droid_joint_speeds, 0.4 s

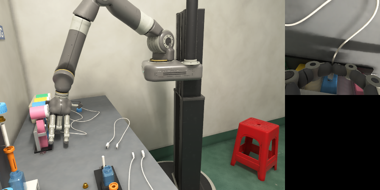R joints -31 51 -10 106 11 11 -101, 607 202 40, 26 2 -97, -35 93 -8, 0, tips 0 -13 159, 30 126 155, 0 8 160, -30 126 156. Torso joints 830. Base. Camera 234 1105 462, -6 -96 -28, -100 7 -4

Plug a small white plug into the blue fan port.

[-0.01, -0.01, -0.01, 0.00, 0.00, 0.00, 0.01, 1.00, 0.000, 0.000, 0.000, 0.000, 0.000, 0.000, 0.000, 0.000, 0.000, 0.000, 0.000, 0.000, 0.000, 0.000, 0.000, 0.000]
